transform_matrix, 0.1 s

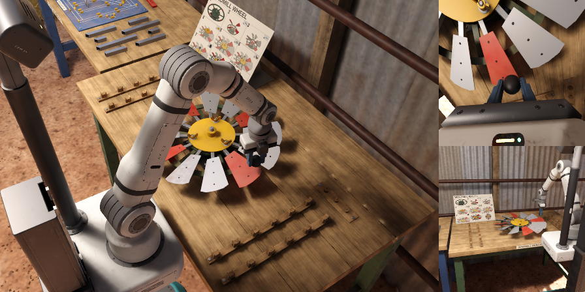R 521 68 136, 0 0 -100, 98 -19 0, 35. Base. Camera -79 -660 1202, 36 58 -73, 86 -51 2
matrix: 0.187 0.982 0.004 0.521 0.982 -0.187 -0.005 0.068 -0.004 0.004 -1.000 0.136; gripper: 0.035
base: 0.000 0.000 0.000

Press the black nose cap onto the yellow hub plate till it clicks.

matrix: 0.057 0.998 0.006 0.509 0.998 -0.057 -0.001 0.140 -0.001 0.006 -1.000 0.145; gripper: 0.000
